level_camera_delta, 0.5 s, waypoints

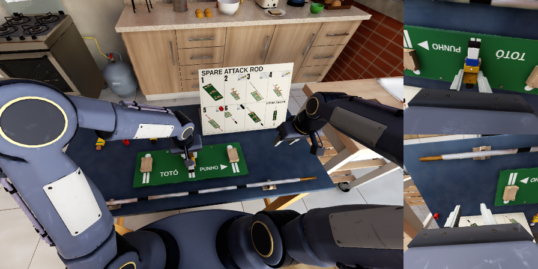R 299 497 339, -3 98 20, -99 0 -13, 46. L -49 587 333, 8 99 11, -99 9 -13, 31. Base. Camera 637, 0 80 60, 100 0 0

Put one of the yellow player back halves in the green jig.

R500500500 L498512503500500500469 B500500500
